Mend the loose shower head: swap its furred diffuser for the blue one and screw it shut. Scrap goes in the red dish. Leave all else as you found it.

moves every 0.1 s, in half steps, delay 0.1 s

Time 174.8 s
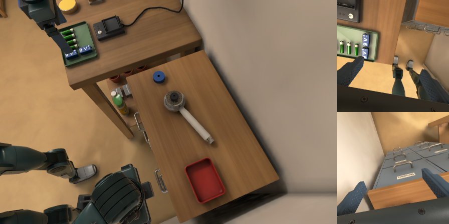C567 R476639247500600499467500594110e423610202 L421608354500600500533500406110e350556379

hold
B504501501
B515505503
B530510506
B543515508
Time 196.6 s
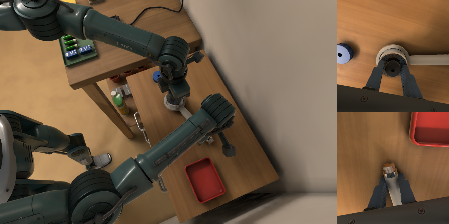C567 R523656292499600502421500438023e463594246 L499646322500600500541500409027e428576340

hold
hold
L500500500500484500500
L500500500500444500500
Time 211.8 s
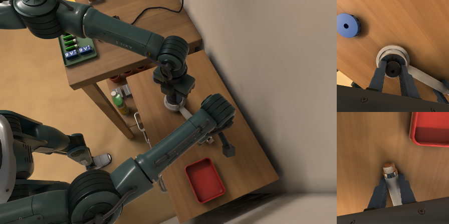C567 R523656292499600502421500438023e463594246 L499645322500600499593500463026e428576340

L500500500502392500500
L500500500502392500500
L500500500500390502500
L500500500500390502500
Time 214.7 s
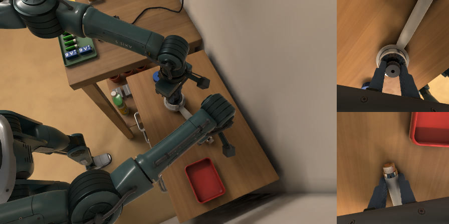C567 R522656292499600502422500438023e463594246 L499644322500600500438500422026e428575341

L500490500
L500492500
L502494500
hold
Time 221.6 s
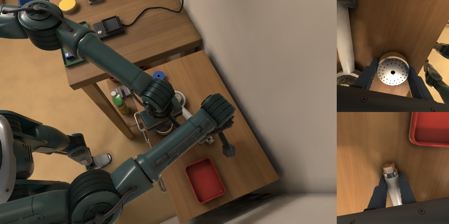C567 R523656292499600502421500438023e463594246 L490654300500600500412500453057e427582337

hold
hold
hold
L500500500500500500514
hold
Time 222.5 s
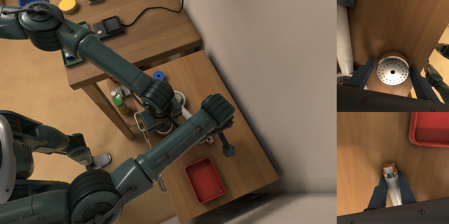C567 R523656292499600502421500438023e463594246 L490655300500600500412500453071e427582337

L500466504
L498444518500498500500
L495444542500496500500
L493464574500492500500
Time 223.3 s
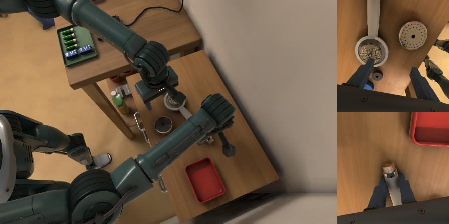C567 R523656292499600502421500438023e464594246 L487643323500600500416500446071e422575362

L488502602500488500500
L488500596500490500500
L489500578500494500500
L493500554500496500500
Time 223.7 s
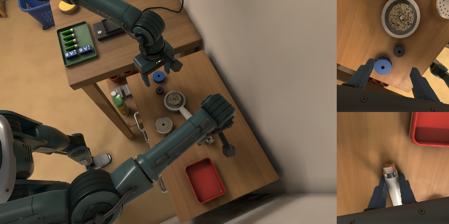C567 R523656292499600502421500438023e463594246 L484643344500600500420500440071e415574374

L498502530
L500502512500498500500
L500500502
hold
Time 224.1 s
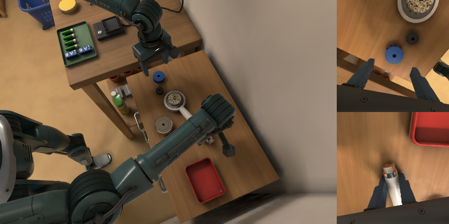C567 R523656292499600502421500438023e463594246 L483643350500600500421500438071e414574376

L500500500
L502506498500500502488
L504516492
L506530488500500500500
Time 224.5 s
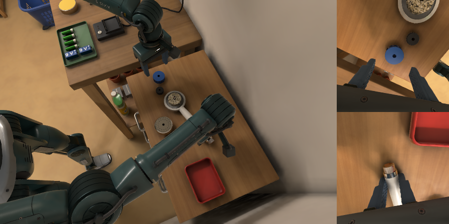C567 R523656292499600502421500438023e463594246 L484644349499600500421499438059e415575375

L508544488
L506548492
L504538494
L500524500
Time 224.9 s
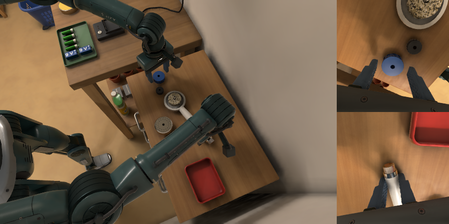C567 R523656292499600502421500438023e463594246 L485653347500600500421500438059e416580371

L500510500
hold
hold
R500502500500500500537 L500500500500500500478
hold
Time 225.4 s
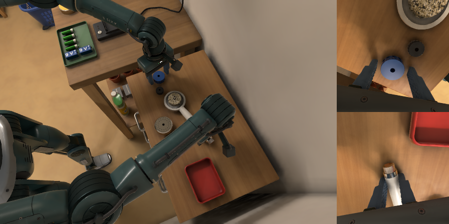C567 R523656292499600502421500438023e463594246 L485654347500600500421500438059e416580371

hold
hold
hold
hold
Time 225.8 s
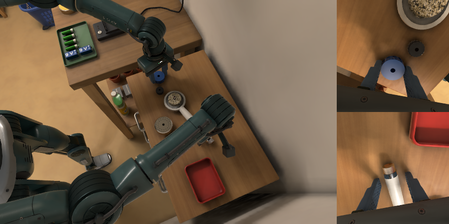C567 R522656292499600502421500438058e463594246 L485654347500600500421500438043e416580371

L500500500500500500492
hold
R500494500 L500494500
R498480500 L500486500
R498460500 L500470500
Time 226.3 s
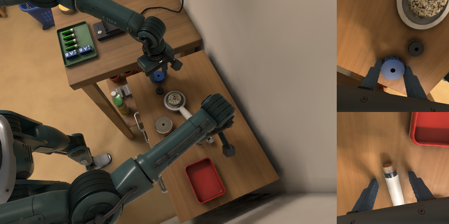C567 R522654292499600502421500438060e464594246 L485653347500600500421500438043e416580371

R500438500 L500452500
R496430508500492500500 L500436502
R484442524498480500500 L498432508
R473464536498470500500 L496444512
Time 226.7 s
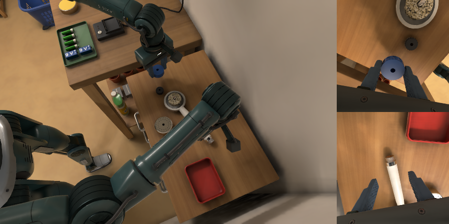C567 R521641294499600501426500433060e465591244 L485641348500600500421500438043e415574375

R469482546500464500500 L494468518
R469496548500462500500 L496488516
R469502548498460500500 L498498508
R469502548498460500500
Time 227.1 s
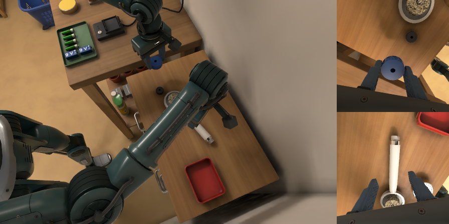C567 R514639304499600500447500415060e464591249 L484637351500600500421500438043e414571377

R467500547500460500500
R467500547500462498500
R469500548500462498500 L500500500
R469500546500462498500
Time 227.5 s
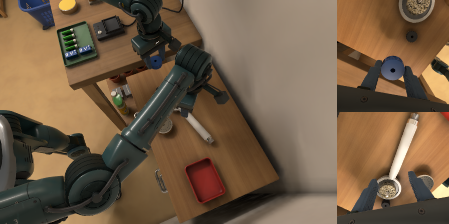C567 R508639314500600500473500404060e462590255 L484637351500600500421500438043e414571377

R471498542500464500500
R475500536500470500500
R484500526500480500500
R492500514500490500500
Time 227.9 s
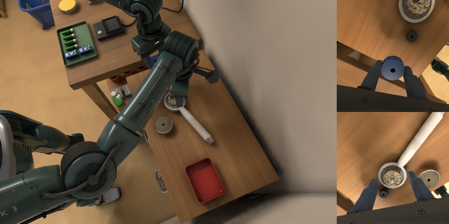C567 R502639322500600500495500400060e460589260 L484637351500600500421500438043e414571377

R496500506500496500500
hold
hold
hold
R494510498
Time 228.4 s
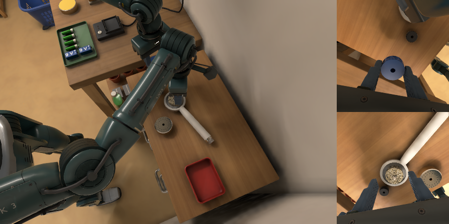C567 R502639322500600500497500400060e460589261 L484637351500600500421500438043e414571377

R488524498
R484542500
R486550500
R490544500
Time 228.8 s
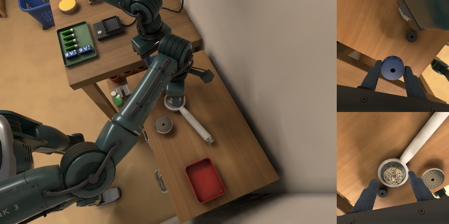C567 R499646322500600499497499400060e458593260 L484637351500600500421500438043e414571377

R496530500
R498514500
hold
hold
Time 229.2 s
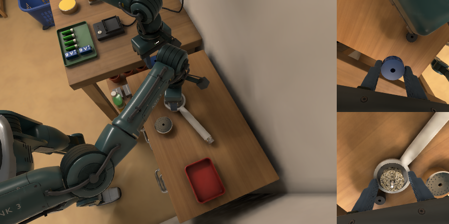C567 R498651322500600500497500400060e457595260 L484637351500600500421500438043e414571377

hold
R502500500500500500477
hold
R500500500
hold
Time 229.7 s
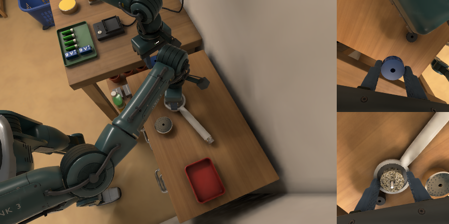C567 R499651322500600500497499400045e457595260 L484637351500600500421500438043e414571377

hold
hold
R500494500500500500493
R500484500500500500504
R500468500
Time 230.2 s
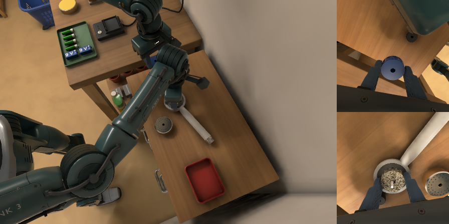C567 R498650322500600500497500400042e458594259 L484637351500600500421500438043e414571377

R500454500
R502448494 L502500494
R504448482500500502500 L508500484
R515462458498500504500 L519500466
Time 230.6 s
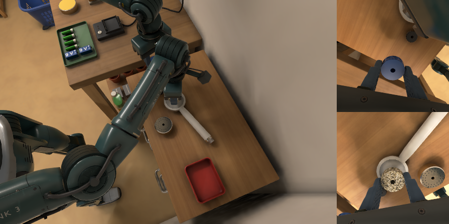C567 R499641321500600500497500400042e460592257 L484637350500600500421500438043e415572376

R527482428494500508500 L533500443
R532498409492500512500 L543500425
R534502401492498512500 L547502413
R534500401492498510500 L545504413
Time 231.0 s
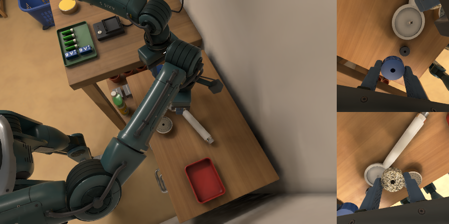C567 R504637306494600496497495400042e464592246 L491637337500600500421500438043e423572361

R534498403492498510500 L541506421
R534500403494500510500 L531510444
R536500403494500510500 L516518472
R534500403492498510500 L506518492
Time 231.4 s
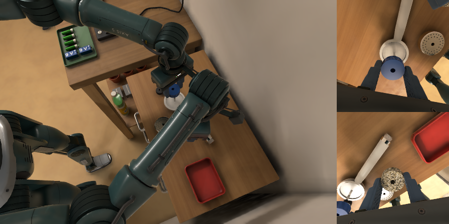C567 R512637285487599491498490400042e467591236 L499638323500600500421500438043e428573343

R534498403492498510500
R532504407492498510500
R529514416492498508500
R521522440494500506500
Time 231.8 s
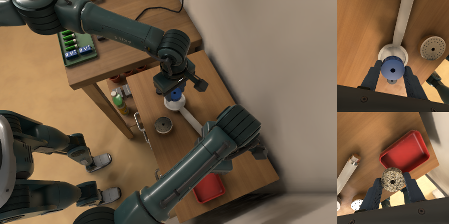C567 R519637265479597485501485401042e469588229 L499640322500600500421500438043e428574342

R510524470498500502500
R502520492
hold
hold
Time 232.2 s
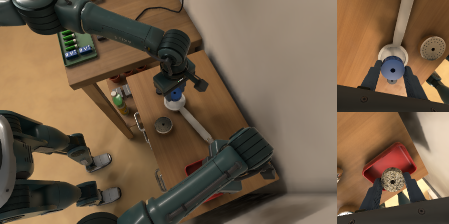C567 R521642258478596484501483401042e469588229 L500640322500600500421500438043e428574342

hold
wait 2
R500504500
R500510500 L498500500
R500512500
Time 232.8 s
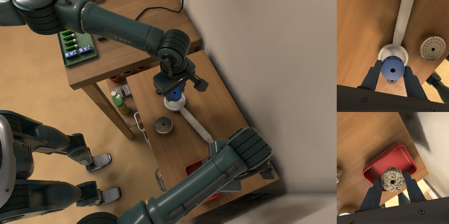C567 R521642259478596484501484401042e469589229 L499640322500600500421500438043e428574343

R502512500
R502512500 L500502500
R500512498
R500512498
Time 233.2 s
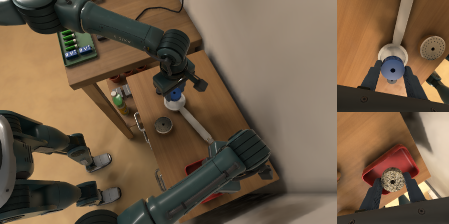C567 R521645259478596484501484401042e468589230 L499640322500600500421500438043e428574343

R500512498
R500510500 L500502500
R500510500
R500512500 L498502500
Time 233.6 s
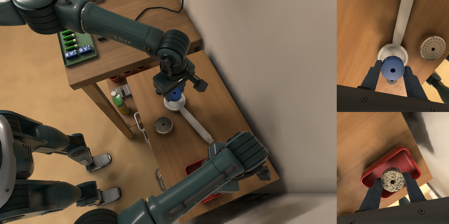C567 R521647258478596484501484401042e468590230 L499641322500600500421500438043e428574343

R500512500 L498502500
R500512500
R500510500 L500502500
R500512500 L500504500
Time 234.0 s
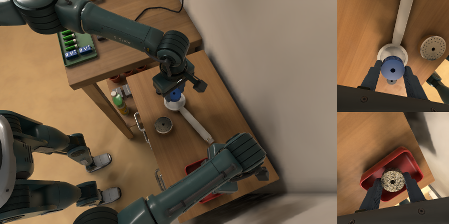C567 R521650258478596484501483401042e468591231 L499641322500600500421500438043e428575343

R502512500 L500506500
R500512500 L500506500
R500506500 L500508500
L500510500
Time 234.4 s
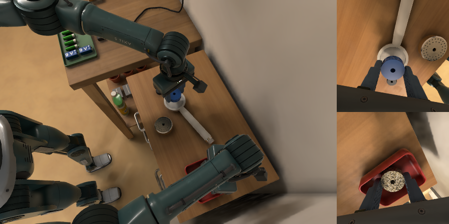C567 R521652258478596484501483401042e468591232 L499642322500600500421500438043e428575342

R500502500 L500512500
L500512500
L502510500
L502510500
